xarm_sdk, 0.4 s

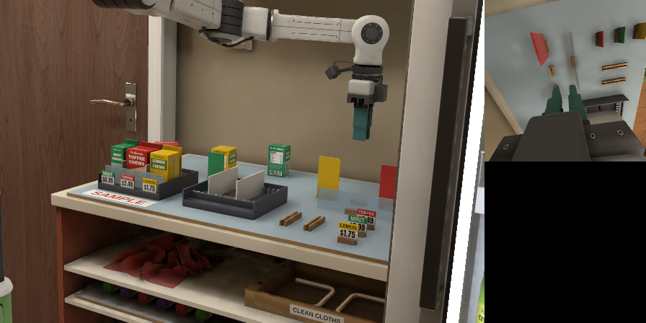R 805 -287 187, 0 1 -100, -100 -1 0, 16. Base. Camera -579 -747 436, 85 47 -22, 49 -87 4
arm.set_servo_cartesian([804.6, -287.2, 187.0, 179.7, 0.3, -89.6])
arm.set_gripper_position(141)
base.move(0.0, 0.0, 0.0)

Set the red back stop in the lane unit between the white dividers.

arm.set_servo_cartesian([847.9, -352.4, 168.1, 180.2, 0.2, -89.6])
base.move(0.1, -0.2, 0.0)
